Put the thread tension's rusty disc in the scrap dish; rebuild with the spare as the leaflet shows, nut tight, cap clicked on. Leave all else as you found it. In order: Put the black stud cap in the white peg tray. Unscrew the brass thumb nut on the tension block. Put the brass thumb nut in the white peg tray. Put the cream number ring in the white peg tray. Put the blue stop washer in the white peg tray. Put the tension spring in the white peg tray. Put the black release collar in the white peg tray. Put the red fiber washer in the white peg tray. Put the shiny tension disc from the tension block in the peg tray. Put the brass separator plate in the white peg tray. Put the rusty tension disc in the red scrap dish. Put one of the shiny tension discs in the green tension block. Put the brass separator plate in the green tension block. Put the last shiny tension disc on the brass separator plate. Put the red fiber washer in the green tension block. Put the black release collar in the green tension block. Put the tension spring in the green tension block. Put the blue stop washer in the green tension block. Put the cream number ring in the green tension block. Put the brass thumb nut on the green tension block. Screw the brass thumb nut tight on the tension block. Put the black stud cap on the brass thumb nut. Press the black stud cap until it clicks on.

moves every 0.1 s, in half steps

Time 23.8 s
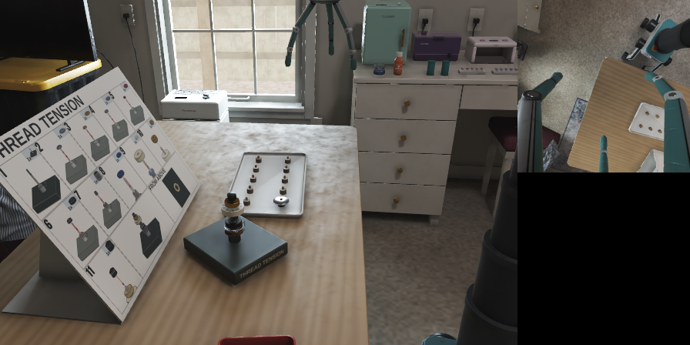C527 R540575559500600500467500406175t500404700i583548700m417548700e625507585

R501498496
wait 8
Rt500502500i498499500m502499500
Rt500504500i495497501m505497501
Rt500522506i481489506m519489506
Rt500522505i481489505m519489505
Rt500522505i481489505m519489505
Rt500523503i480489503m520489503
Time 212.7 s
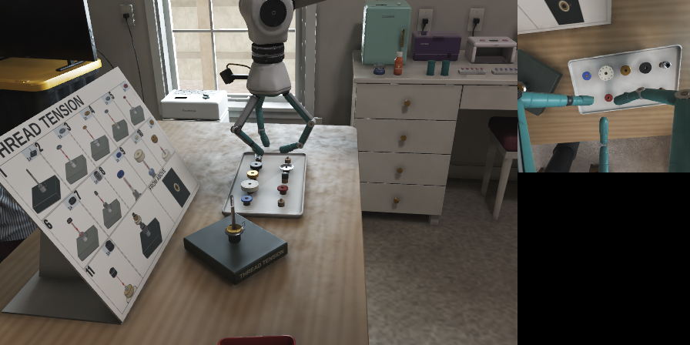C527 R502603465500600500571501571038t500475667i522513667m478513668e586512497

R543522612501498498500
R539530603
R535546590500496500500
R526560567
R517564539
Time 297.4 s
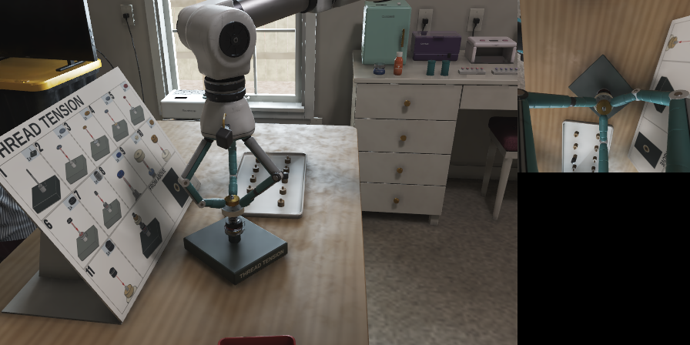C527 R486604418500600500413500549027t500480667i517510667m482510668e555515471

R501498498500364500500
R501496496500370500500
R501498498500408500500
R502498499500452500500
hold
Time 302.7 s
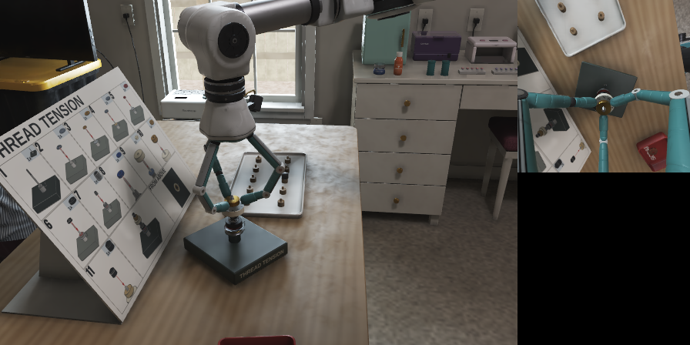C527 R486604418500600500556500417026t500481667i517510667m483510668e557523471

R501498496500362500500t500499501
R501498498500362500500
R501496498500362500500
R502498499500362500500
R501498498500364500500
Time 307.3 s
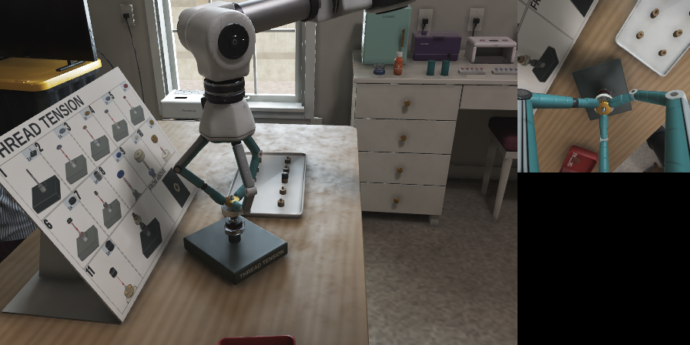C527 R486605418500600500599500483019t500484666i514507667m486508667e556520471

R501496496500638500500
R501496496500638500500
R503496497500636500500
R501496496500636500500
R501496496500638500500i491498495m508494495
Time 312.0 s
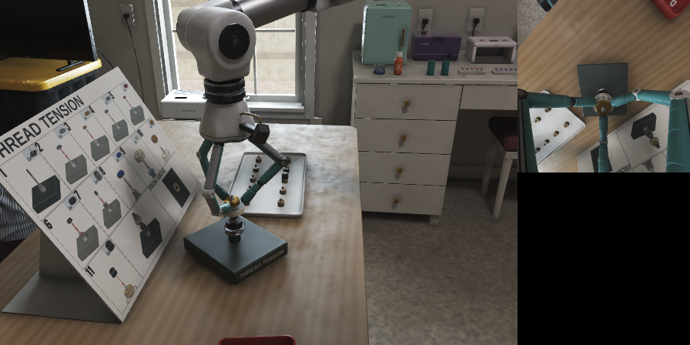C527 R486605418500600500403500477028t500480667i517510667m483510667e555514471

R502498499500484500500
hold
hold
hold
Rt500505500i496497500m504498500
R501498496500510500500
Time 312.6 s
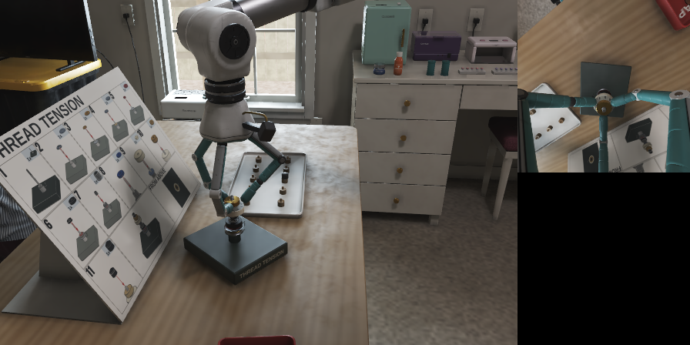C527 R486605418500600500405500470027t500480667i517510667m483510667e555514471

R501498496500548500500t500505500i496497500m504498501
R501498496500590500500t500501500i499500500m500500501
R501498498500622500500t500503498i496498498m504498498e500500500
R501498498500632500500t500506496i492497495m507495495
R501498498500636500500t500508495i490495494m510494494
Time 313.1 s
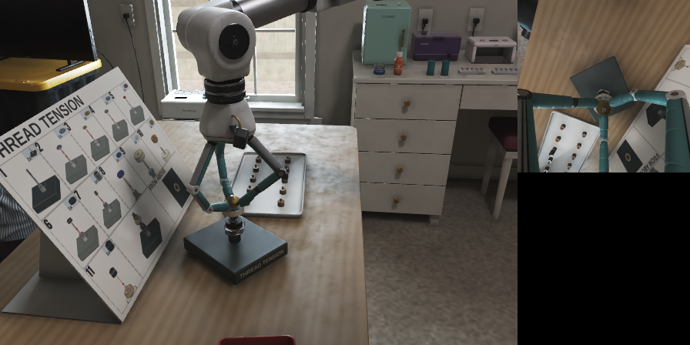C527 R486605418500600500403500523020t500484667i515508668m486509667e555514471

R501498498500638500500i490496495m509494495
R502496499500638500500
R502496499500638500500
R502496499500638500500
R502496499500638500500
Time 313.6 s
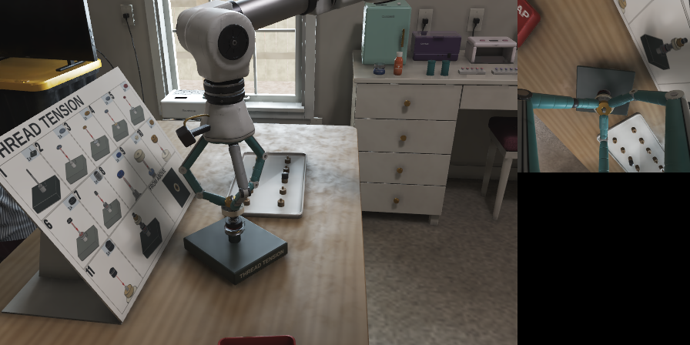C527 R486605418500600500469500595019t500485666i514507667m486508667e555516471

R502496499500636500500
R502496499500636500500
R502496499502638501500
R502498499502638501500
R503498497502638501500
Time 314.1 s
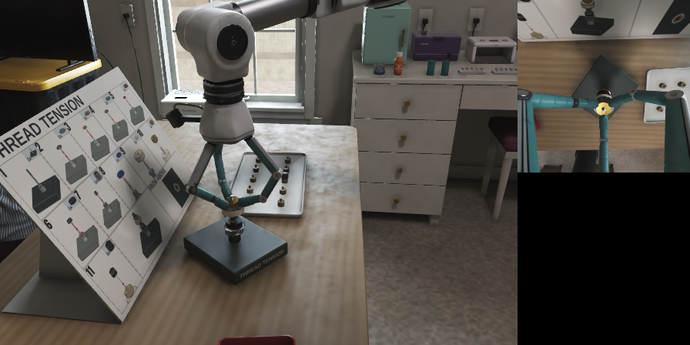C527 R486605418500600500565500576018t500484666i514507667m486508667e556518471

R503496497499636502500
R503496497499636502500
R503496497499638502500
R503496497500638500500i491498496
R501498496500638500500
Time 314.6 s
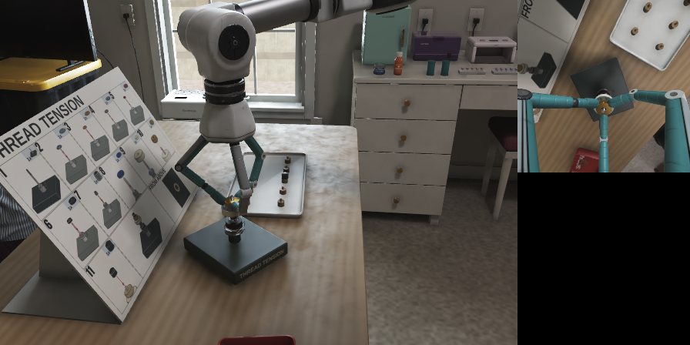C527 R486605418500600500599500483018t500484666i514507667m486508667e557520471

R501498496500636500500
R501496496500636500500
R503496497500638500500
R501496496500638500500
R501498496502638501500
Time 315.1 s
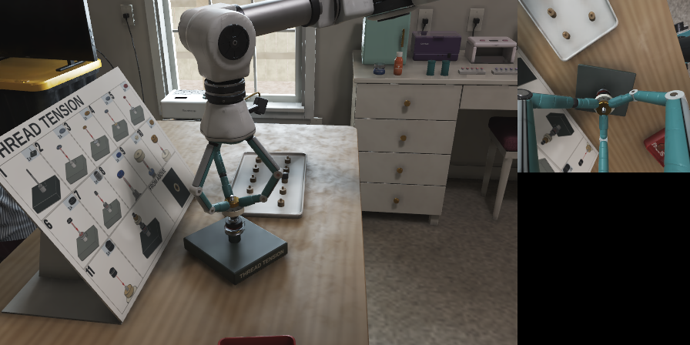C527 R486605418500600500527500404018t500485666i513508667m486508667e557523471

R501498496502638501500t500506497m509494494
R501498496500638500500
R501496498500630500500e502508499
R501496498500592500500
hold
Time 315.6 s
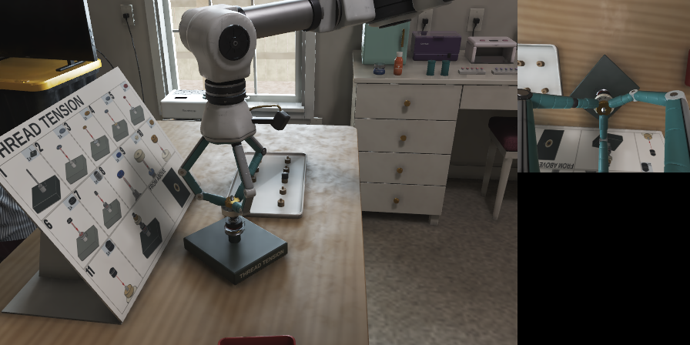C527 R486605418500600500437500423018t500485666i514508667m486508666e558526470

hold
hold
hold
Rt500505498i493498497m507495496
R501496498500490500500t500502499i498499499m502498499
R501496498500452500500t500499500i501500500m499500500
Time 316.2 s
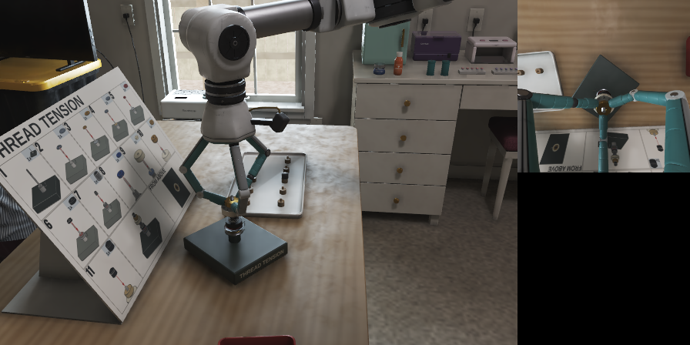C527 R486605418500600500433500426019t500484667i514508667m486508667e558526470

R501498498500410500500t500499500i501501500m499501500
R501498498500380500500t500498500i501501500m499501500
R501498496500368500500t500498500i502501500m498501500
R501498496500364500500
R503498497502362501500
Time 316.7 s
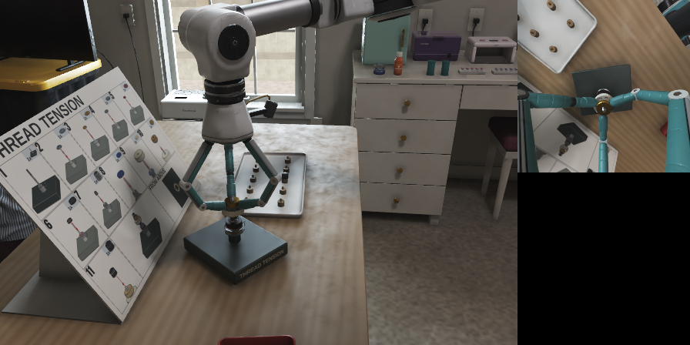C527 R486605418500600500518500402026t500481667i517509667m483509667e557523471

R503498497502362501500
R502498499502362501500t500499500i501501500m500501500
R501498498500362500500
R501498498500362500500
R503498497500364500500
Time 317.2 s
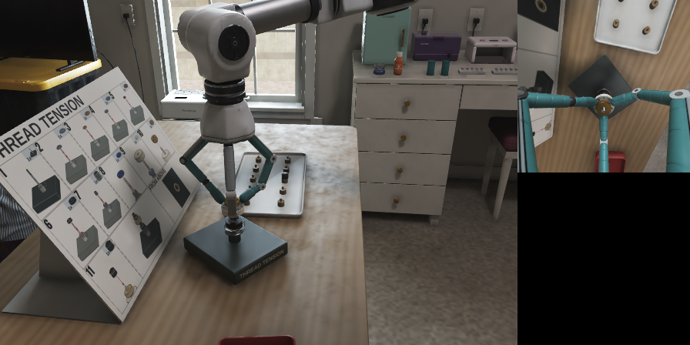C527 R486605418500600500594500465028t500480667i518510668m483510667e556521471

R501496498500364500500
R501496498502362501500
R501498498502362501500
R503498497500362500500
R503498497500364500500
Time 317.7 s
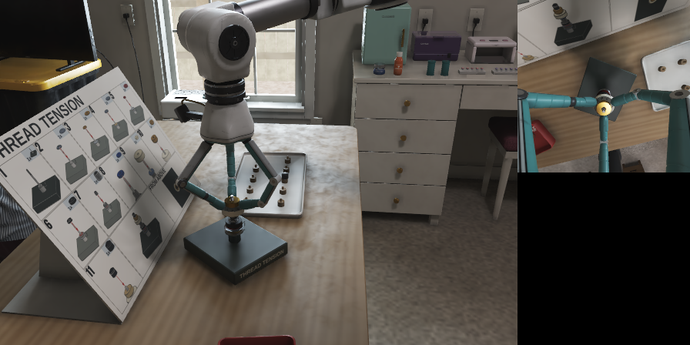C527 R486605418500600500578500562028t500480667i518510668m483510667e556518471

R502498499500364500500
R501498498500362500500
R501498498500362500500
R501496496500362500500
R501496496500364500500
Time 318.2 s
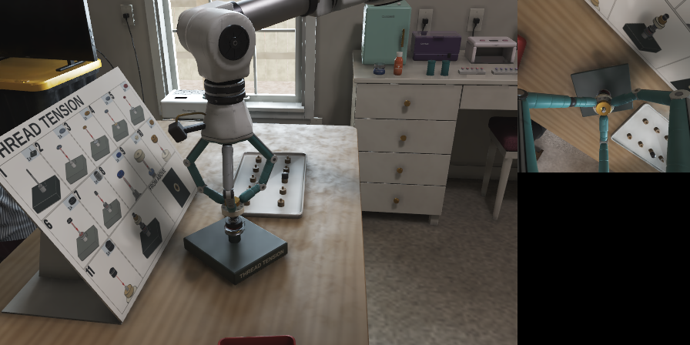C527 R486605418500600500487500599028t500480667i518510668m483510667e555516471

R503498497500364500500
R502498499500362500500
R502498499500362500500
R501496498500362500500
R501498498502364501500
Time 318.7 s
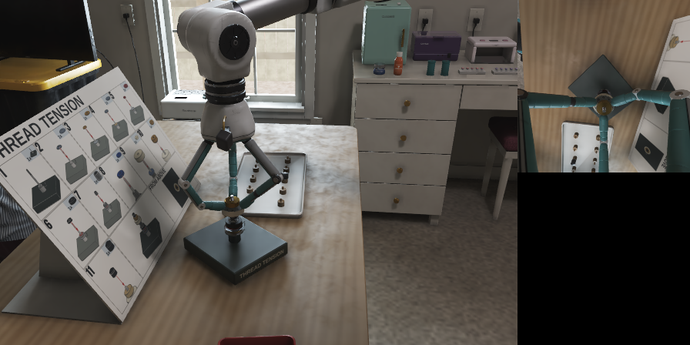C527 R486605418500600500408500540028t500480667i518510668m483510667e555515471

R501498498502364501500
R501498496500370500500
R501498496500408500500
R501498496500452500500
hold
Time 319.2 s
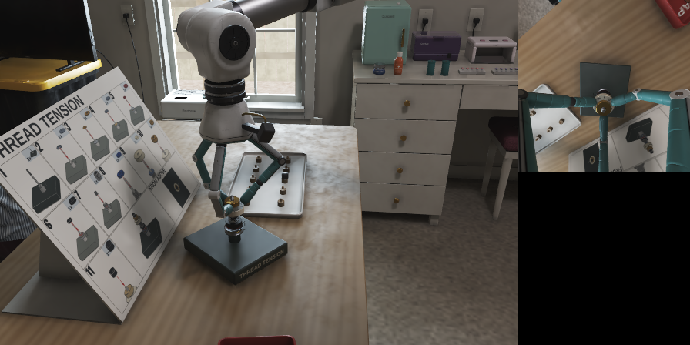C527 R486605418500600500404500471028t500480667i518510668m483510667e555514471

hold
R502498499
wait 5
Rt500504500i496498500m504498500
R502498499500508500500
R502498499500548500500t500504500i496498500m504498500
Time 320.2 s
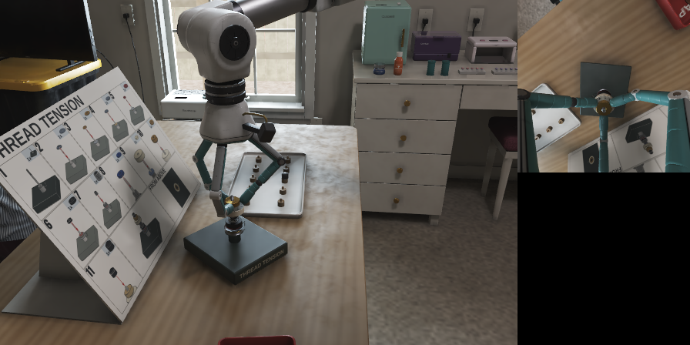C527 R486605418500600500404500472022t500483667i515509668m485509667e555514471

R501498498500590500500t500501500i499500500m500499500
R501498498500622500500t500504497i494497496m505496497
R501498498500632500500t500509494i488493492m511493493
R502498499500636500500t500513492i484491490m515491490
R502498499500638500500t500511494i485493492m514492492e500502500
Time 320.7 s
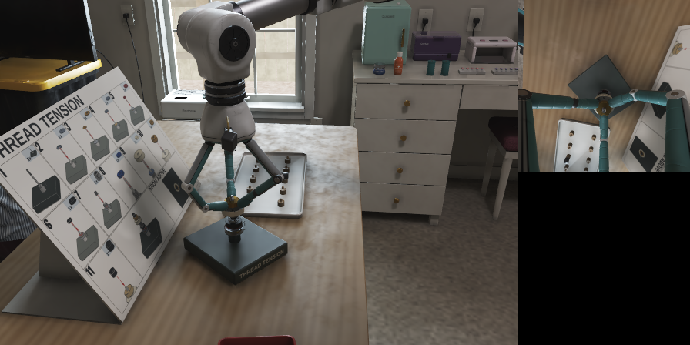C527 R486605418500600500414500551018t500485666i514507666m487508666e555515471

R501496498500638500500
R501496498500638500500
R502496499500638500500
R502496499500638500500
R502496499500636500500
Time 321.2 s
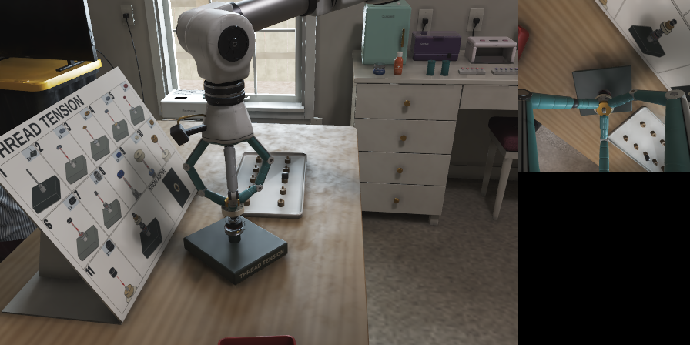C527 R486606418500600500499500600018t500485666i514507666m487508666e555516471

R502496499500636500500
R502496499502638501500
R502496499502638501500
R502496499501638502500
R502496499499636502500i485495492m513491492
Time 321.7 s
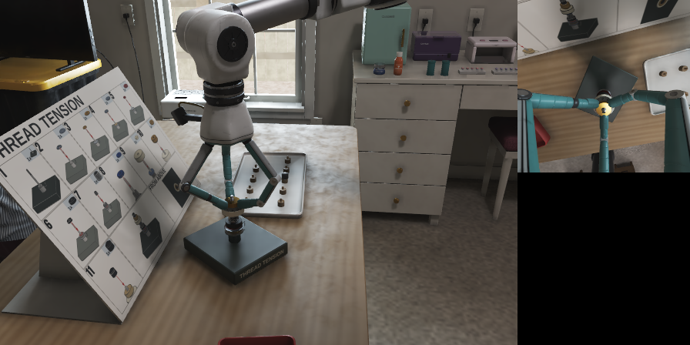C527 R486606418500600500585500552018t500485666i514507666m487508666e556518471

R502496499499636502500
R502496499500638500500
R503496497500638500500
R503496497500638500500
R503496497500638500500
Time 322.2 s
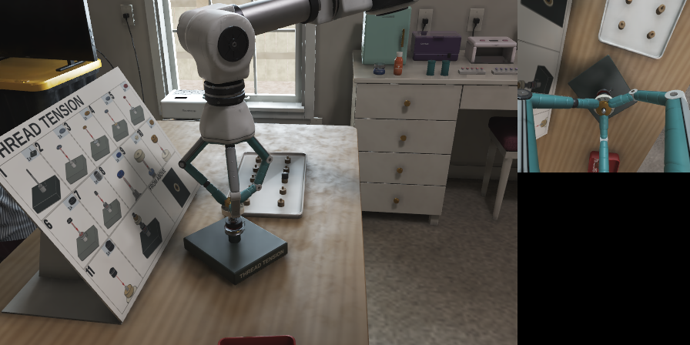C527 R486606418500600500589500454018t500485666i514507666m487508666e557521471

R502496499500638500500i485496493
R502496499500638500500
R502496499500638500500
R501496496502638501500i484498493m512488492
R501496496502632501500i483499492m511486491
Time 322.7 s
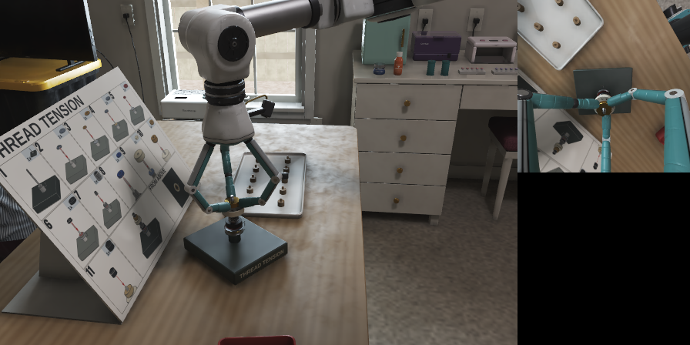C527 R486606418500600500517500401018t500486665i515505666m489512666e557524471

R501496496500608500500m509484492
R502496499499578502500
R502498499500500500500m507483492
hold
hold
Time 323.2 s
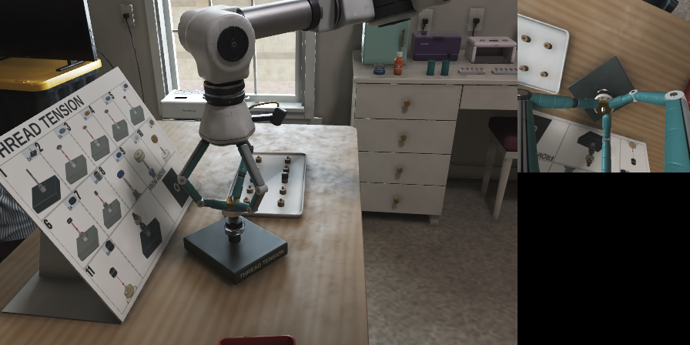C527 R486606418500600500469500405018t500484666i513508666m490511666e557525470

hold
hold
Ri487496494m508485492
Rt500505498i493498498m504493497
Rt500499500i499500500m500500501
Ri501500500m499500500
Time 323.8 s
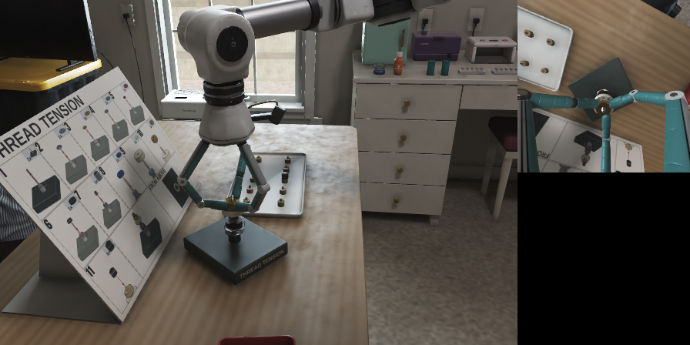C527 R486605418501600500472500404019t500484666i513508667m489512667e557525470

R501498498t500498500i501501500m499500500
Rt500498499i501501499m498500499
Rt500497500i502502500m497500500
Ri502502499m497500499
hold
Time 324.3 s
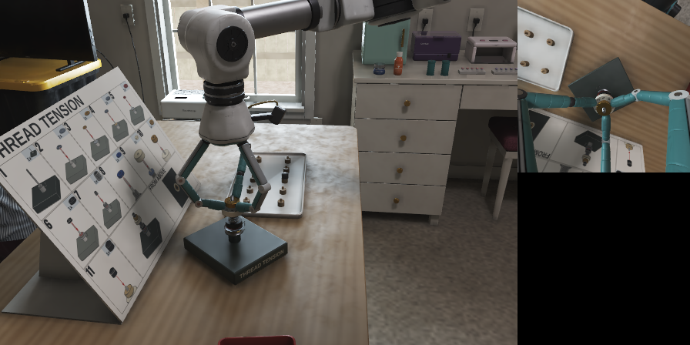C527 R486606418500600500472500404026t500480666i516510667m486513667e557525470

R503492497i502501500m497500500
R503486497t500499501i502500501m497499501
R501472496499500502500m497499501
R501460498i501500501m498499501
R507452512500494500500
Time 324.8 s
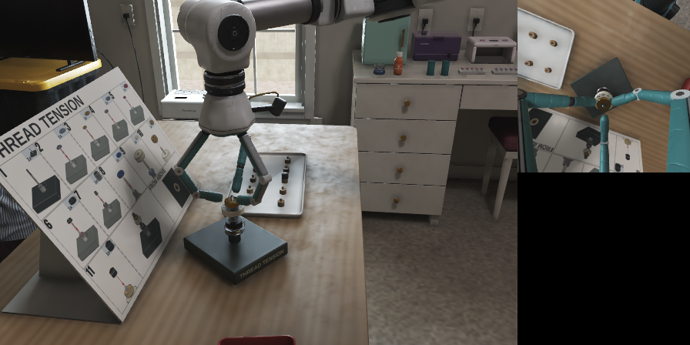C527 R486601418500600500472500404030t500479667i518511667m482512667e558524471

R518452536500486500500
R529468563500480500500m499499500
R538488591500476500500
R545506607500472500500
R547514613500472500500
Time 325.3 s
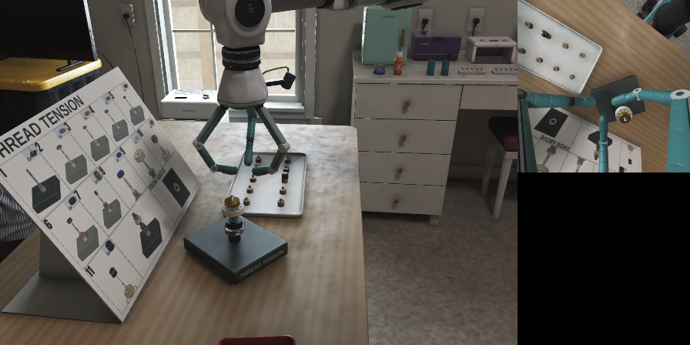C527 R492597435499600500488500401030t500479667i518511667m481511667e566520481

R549518612500472500500
R549518612502472499500
R549518612502472499500
R547518612502472499500
R547522612500472500500
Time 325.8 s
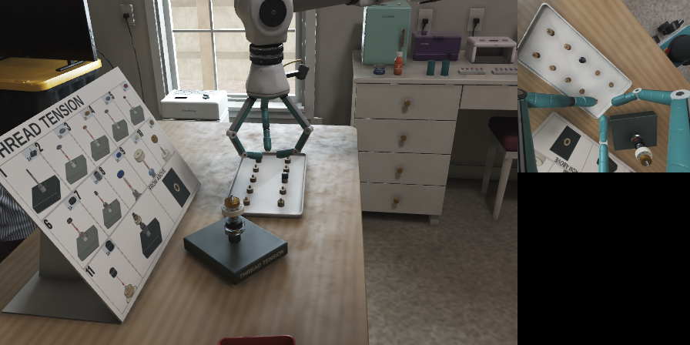C527 R503602460500600500509500400030t500479667i518511667m481511667e583519493

R548526610500472500500
R542540600500472500500
R535558581500472500500
R525570554502474501500
R513570528502476501500
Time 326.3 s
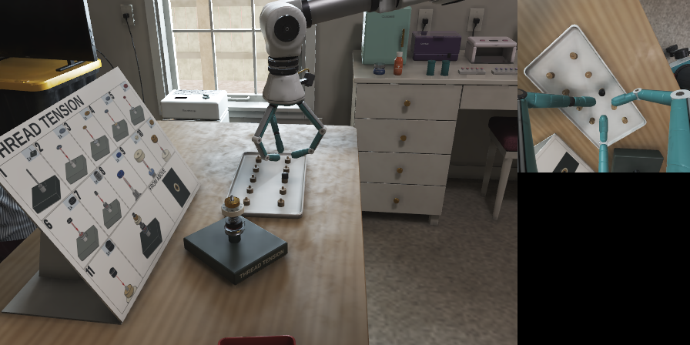C527 R510613479500600500529500404030t500479667i518511667m481511667e595521498

R508556510502480501500
R504540501502484501500
R502522499500490500500
hold
hold
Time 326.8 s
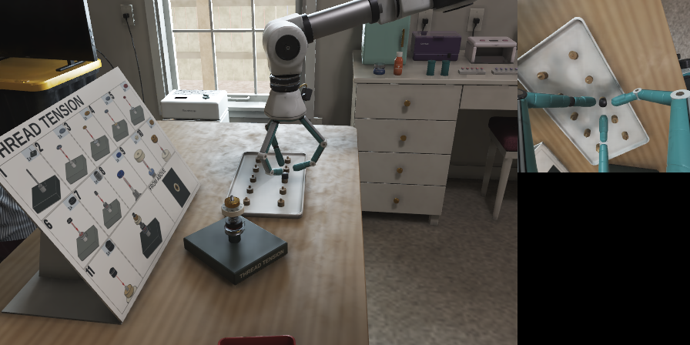C527 R511620480500600500538500408030t500479667i518511667m481511667e595524498

hold
hold
hold
R501498498
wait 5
R501496496
hold
hold
hold
R499510498502498501500t500503500i497498500m503499500
R499522498t500502499i498499499m502499499
R501526498t500506498i493496497m507496497
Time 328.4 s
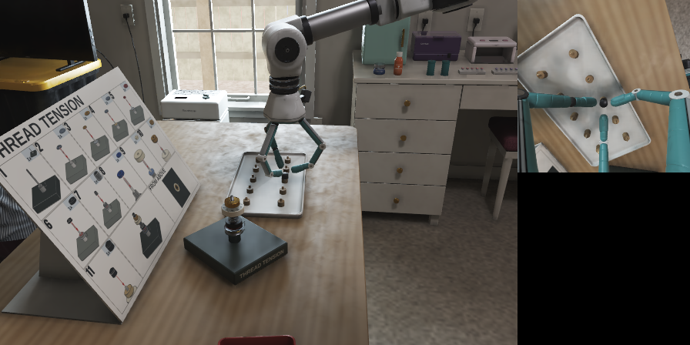C527 R510622480500600500539500408026t500481667i517510667m483510667e594525497

R501516498t500500501i500499500m500499500
R502508499t500504498i495497498m505497498
Rt500499501i501501502m499501502
Rt500500501
R501496496
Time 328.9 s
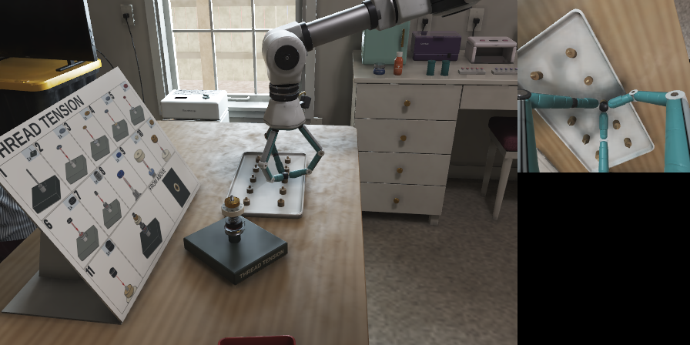C527 R510625480500600500539500408019t500484666i513508666m486508666e594526497

hold
Ri501500500
hold
Rt500503500i498498500m502499500
Rt500505500i496498500m504498500
Rt500505500i496498500
Rt500505500i496498500m504497500
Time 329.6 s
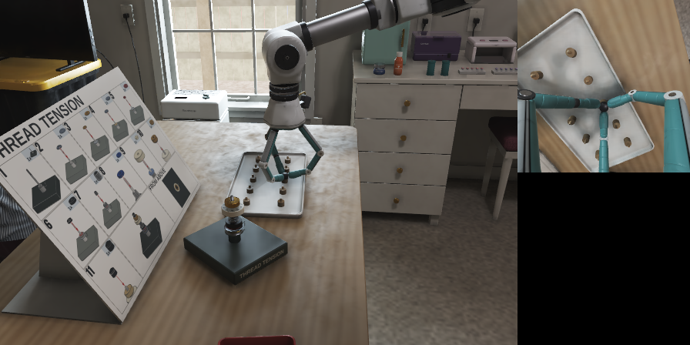C527 R510625480500600500539500408014t500487668i512507667m488507667e594526497

Rt500501499i499499499m501499499
Rt500503497i496498497m504498497
Rt500505496i493496496m506496496
Ri493496496
hold
